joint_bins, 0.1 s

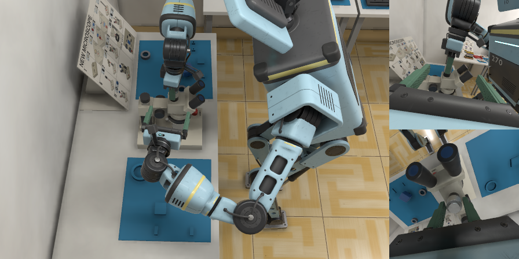R joints 132 5 -98 93 -77 82 -81, 442 54 250, 4 0 -100, 21 98 1, 41. L joints 67 56 -37 101 -32 72 -75, 451 187 307, -17 -98 -8, -98 17 0, 110. Torso joints 412. Base. Camera 370 1084 1585, 0 -55 -84, -100 -1 1

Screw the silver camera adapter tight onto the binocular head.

128 128 128 128 128 128 128 80 128 128 128 128 128 128 128 255 128 128 128 128
